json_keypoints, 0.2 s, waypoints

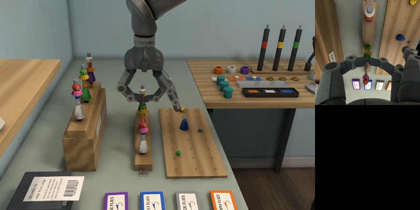R 652 48 125, 1 0 -100, -93 -35 -1, 4, tips 0 -15 154, 30 101 173, 0 12 156, -30 101 173. Camera 370 827 538, 26 -85 -45, -95 -30 2
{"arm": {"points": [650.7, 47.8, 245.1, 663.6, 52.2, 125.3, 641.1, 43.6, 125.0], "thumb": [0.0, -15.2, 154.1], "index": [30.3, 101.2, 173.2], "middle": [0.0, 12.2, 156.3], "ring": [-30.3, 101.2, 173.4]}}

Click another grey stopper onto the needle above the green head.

{"arm": {"points": [650.8, 48.8, 243.0, 660.7, 52.3, 123.0, 642.0, 45.2, 123.0], "thumb": [0.0, -11.9, 156.1], "index": [30.3, 110.2, 168.2], "middle": [0.0, 4.9, 157.4], "ring": [-30.3, 110.2, 168.4]}}
